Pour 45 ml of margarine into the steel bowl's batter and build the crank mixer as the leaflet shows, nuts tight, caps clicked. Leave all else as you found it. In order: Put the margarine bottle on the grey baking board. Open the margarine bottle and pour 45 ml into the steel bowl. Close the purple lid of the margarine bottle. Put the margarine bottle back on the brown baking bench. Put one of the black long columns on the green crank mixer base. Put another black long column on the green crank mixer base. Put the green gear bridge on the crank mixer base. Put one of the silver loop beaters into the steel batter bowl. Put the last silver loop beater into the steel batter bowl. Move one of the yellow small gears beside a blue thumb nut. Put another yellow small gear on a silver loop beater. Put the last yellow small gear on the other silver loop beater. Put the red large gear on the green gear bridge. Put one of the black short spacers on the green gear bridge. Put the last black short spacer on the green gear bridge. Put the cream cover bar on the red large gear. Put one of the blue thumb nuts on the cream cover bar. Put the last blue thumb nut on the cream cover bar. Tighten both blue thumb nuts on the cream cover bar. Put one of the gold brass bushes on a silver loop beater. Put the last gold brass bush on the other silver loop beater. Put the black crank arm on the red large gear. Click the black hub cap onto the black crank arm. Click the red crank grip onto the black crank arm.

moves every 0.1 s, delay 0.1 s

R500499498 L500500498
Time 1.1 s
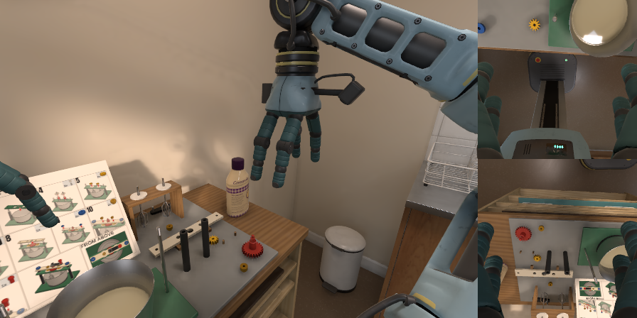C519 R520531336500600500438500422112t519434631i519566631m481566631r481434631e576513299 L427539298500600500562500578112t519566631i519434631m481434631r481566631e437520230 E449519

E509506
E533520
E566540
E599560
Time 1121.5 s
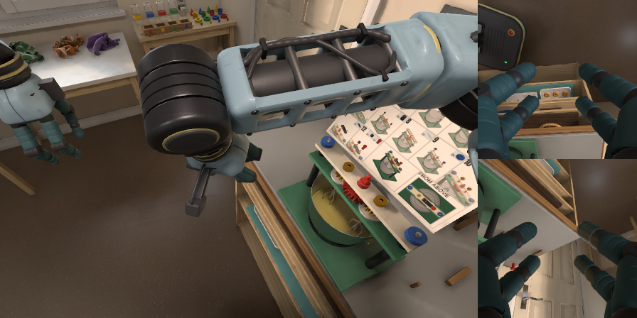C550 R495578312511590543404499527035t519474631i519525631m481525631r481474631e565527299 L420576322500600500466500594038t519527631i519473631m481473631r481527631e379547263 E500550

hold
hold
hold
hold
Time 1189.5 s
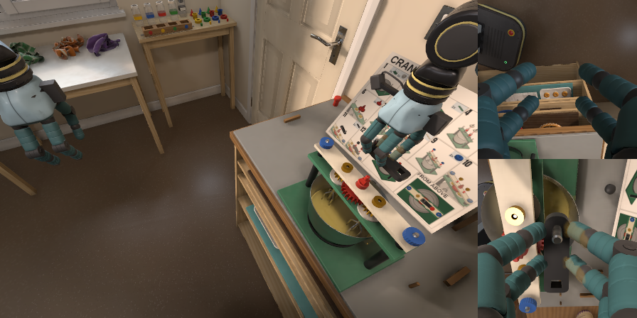C550 R567583326501600499591500542017t519483631i519516631m481515631r481483631e617543273 L420577320500600500465500594038t519527631i519473631m481473631r481527631e380548260 E500550

R452494512
R462495509
R478497505
hold
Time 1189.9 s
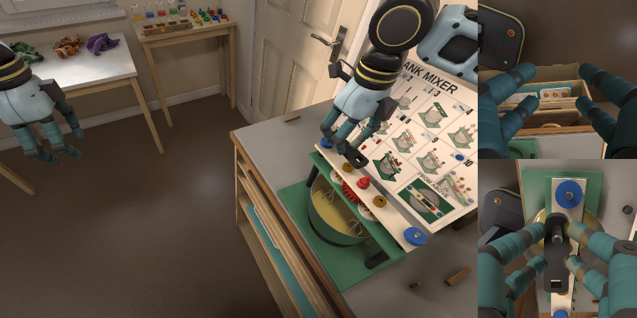C550 R549581332500600500591500542017t519483631i519516631m481515631r481483631e607541283 L419577322500600500466500594038t519527631i519473631m481473631r481527631e379548262 E500550

hold
hold
hold
hold
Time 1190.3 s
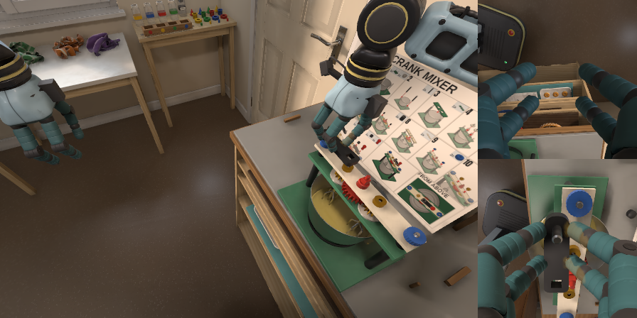C550 R550581331500600500590500543017t519483631i519516631m481515631r481483631e608540283 L420576320500600500465500594038t519527631i519473631m481473631r481527631e380547260 E500550

hold
hold
R501500499
hold
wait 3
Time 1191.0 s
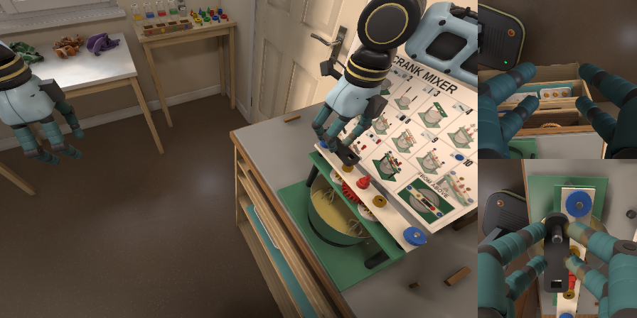C550 R550581331500600500590500543017t519483631i519516631m481515631r481483631e608540283 L420576320500600500465500594038t519527631i519473631m481473631r481527631e380547260 E500550

hold
hold
hold
hold
hold
hold
hold
hold
hold
hold
hold
hold
hold
hold
hold
hold
hold
hold
hold
hold
hold
hold
Rt500516494i500470483
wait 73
Rt500517493m500472485
hold
hold
hold
hold
hold
hold
hold
hold
hold
hold
hold
hold
hold
hold
hold
hold
hold
hold
hold
hold
hold
hold
hold
hold
hold
hold
hold
hold
hold
hold
hold
hold
hold
hold
R502500497
R510502492
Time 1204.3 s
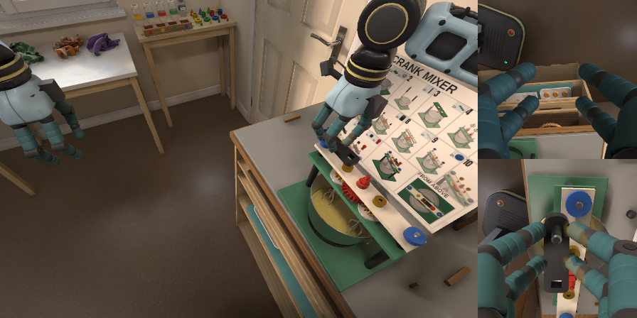C550 R550581331500600500590500543017t519483631i519516631m481515631r481482631e608540283 L420576320500600500465500594038t519527631i519473631m481473631r481527631e380547260 E500550

R518504486
R524505482
R525506481
R518507486499501500500
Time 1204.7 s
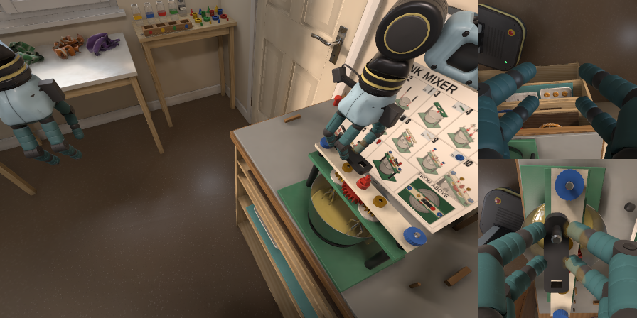C550 R556583327500600501591500542017t519483631i519516631m481515631r481482631e613543277 L420576322500600500466500594038t519527631i519473631m481473631r481527631e379548262 E500550

R510509492
R503510497
R501509499
hold
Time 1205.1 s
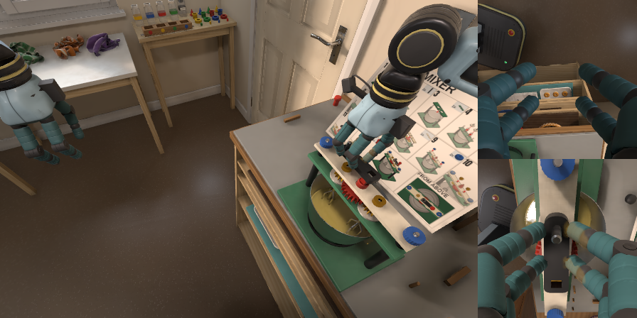C550 R559586324500600500591500542017t519483631i519516631m481515631r481482631e616544274 L420576320500600500465500594038t519527631i519473631m481473631r481527631e380547261 E500550

hold
hold
hold
R500500499
hold
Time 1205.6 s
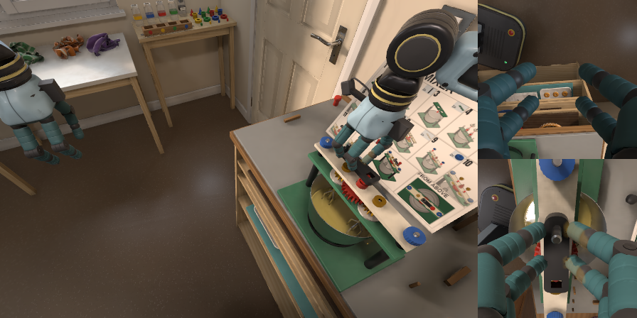C550 R559587324500600500591500542017t519483631i519516631m481515631r481482631e616544274 L420576320500600500465500594038t519527631i519473631m481473631r481527631e380547260 E500550

hold
hold
hold
hold
hold
hold
hold
hold
hold
hold
hold
hold
hold
hold
hold
hold
hold
hold
hold
hold
hold
hold
hold
hold
hold
hold
hold
hold
hold
hold
hold
hold
hold
hold
hold
hold
hold
hold
hold
hold
hold
hold
hold
hold
hold
hold
hold
hold
hold
hold
hold
hold
hold
hold
hold
hold
hold
hold
hold
hold
hold
hold
Rt500518492i500471484
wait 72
R499500499501500499500
R499501500502500499500
R499502500
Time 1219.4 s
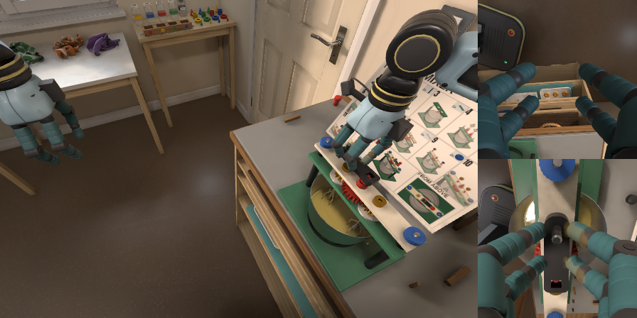C550 R559587324500600501591499542017t519483631i519516631m481515631r481483631e616544274 L420576320500600500465500594038t519527631i519473631m481473631r481527631e380547260 E500550

R500502499
R500503499
R500503499
R500503499
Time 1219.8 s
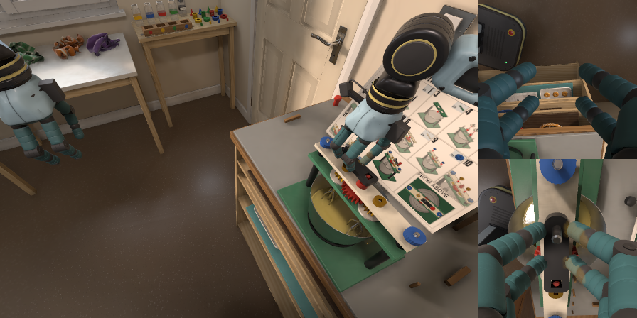C550 R559588325501600501591499542017t519483631i519516631m481515631r481483631e616545274 L420576320500600500465500594038t519527631i519473631m481473631r481527631e380547260 E500550

R500503499
R500503499
R500503499
R501503498
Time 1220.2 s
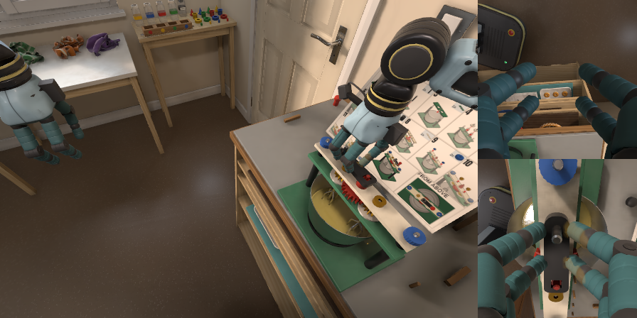C550 R559590325501600501591499542017t519483631i519516631m481515631r481483631e616545274 L420576320500600500465500594038t519527631i519473631m481473631r481527631e380547260 E500550

R501503498
hold
hold
R500500499
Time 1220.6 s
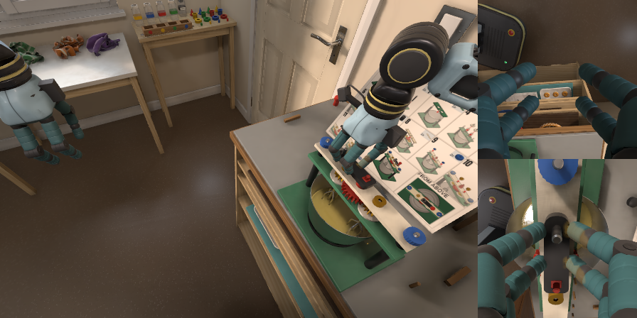C550 R559590324501600501591499542017t519483631i519516631m481515631r481483631e616545274 L420576320500600500465500594038t519527631i519473631m481473631r481527631e380547260 E500550

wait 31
Rt500517493i499471484m499472485r499528486
hold
hold
Rt500516494i499473486m499474487r499525488
Rt500507498i500487495m500488495r500512496
Rt500499500i500501500m500501500r500499500
Rt500498500i500503500m500503500r500497500
Rt500496500i500504500m500504500r500496500
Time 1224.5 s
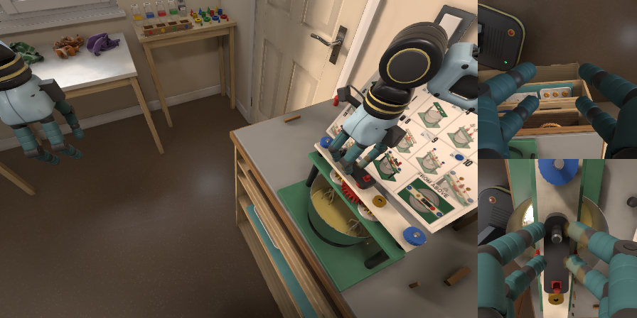C550 R559591325501600501591499542021t519481631i519518631m481518631r481480631e616545274 L420576320500600500465500594038t519527631i519473631m481473631r481527631e380547260 E500550

Rt500490500i500511500m500511500r500490500
Rr500492500
Rt500494500i500507500r500495500
Rm500503500
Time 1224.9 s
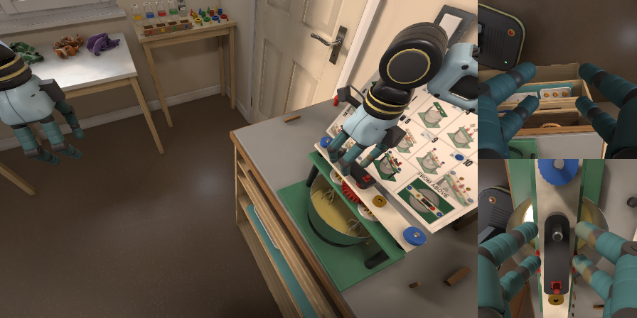C550 R559591324501600501591499542039t519472631i519527632m481526631r481473631e616545274 L420576320500600500465500594038t519527631i519473631m481473631r481527631e380547260 E500550

hold
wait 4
R500499499
R500489499i500499500
R501474499500499499500
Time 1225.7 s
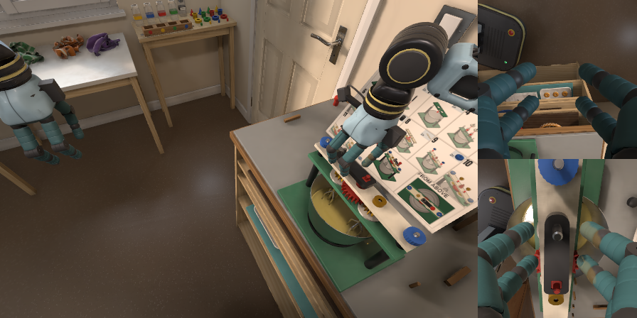C550 R559590325501600501591499542041t519472631i519529631m481528631r481472631e616545274 L420576320500600500465500594038t519527631i519473631m481473631r481527631e380547260 E500550

R502469499500494499500e497487502
R504473498500487500500
R505483498500482500500
R507492497500479500500
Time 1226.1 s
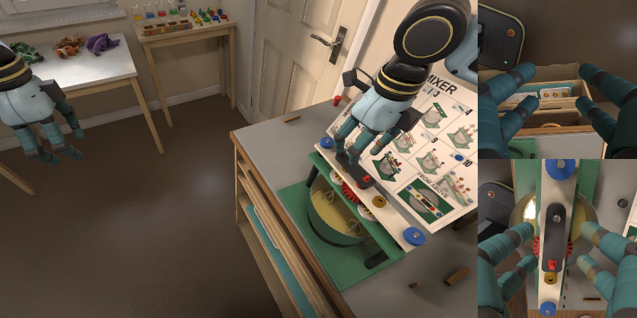C550 R560580324501600502585498553040t519472631i519528632m481528631r481472631e616542274 L420576320500600500465500594038t519527631i519473631m481473631r481527631e380547260 E500550

R507497498500478500500
R507499498499478500500
R507499498499478500500
R507500497500478500500
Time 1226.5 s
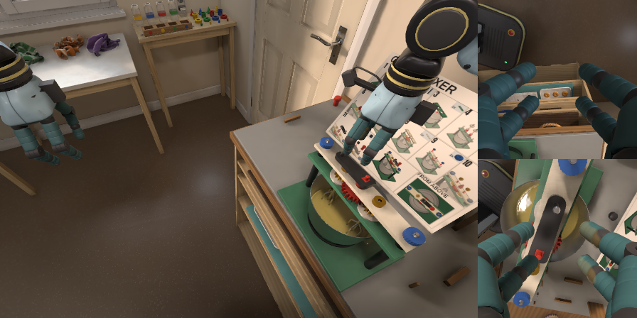C550 R563580324500600501567499574040t519472631i519528632m481528631r481472631e617543273 L420576320500600500465500594038t519527631i519473631m481473631r481527631e380547260 E500550

R506500497500478500500
R506499497500478500500
R507499498500478500500
R507499498500478500500
